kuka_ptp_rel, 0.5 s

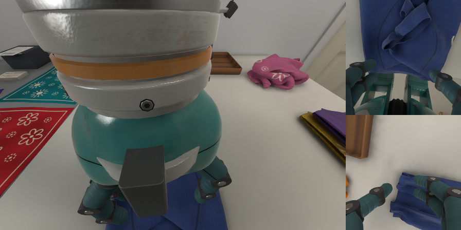R joints 94 35 -89 75 -91 70 43, 553 -59 901, 15 1 -99, -94 -31 -15, 33, tips 0 -26 146, 12 24 147, -12 24 147. L joints 100 32 -99 126 -92 62 28, 224 13 869, -13 -1 -99, 10 -99 -1, 81, tips 0 49 147, 12 -49 147, -12 -49 147. Torso joints 487. Base. Head 0 45. Camera 189 0 1046, 71 0 -71, 0 -100 0

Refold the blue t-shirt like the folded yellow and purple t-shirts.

R: PTP_REL {A1 -0.53, A2 -0.85, A3 0.62, A4 -1.53, A5 1.64, A6 0.61, A7 2.14}
R: GRIP(31.9)
R: SET_thumb({thumb_x 0.0, thumb_y 1.1, thumb_z 0.0})
L: PTP_REL {A1 0.64, A2 9.21, A3 0.88, A4 -1.12, A5 2.18, A6 -0.69, A7 4.51}
L: GRIP(75.3)
L: SET_thumb({thumb_x 0.0, thumb_y -7.5, thumb_z 0.1})
L: SET_index({index_x 0.0, index_y 5.2, index_z 0.0})
L: SET_middle({middle_x 0.0, middle_y 5.4, middle_z 0.2})
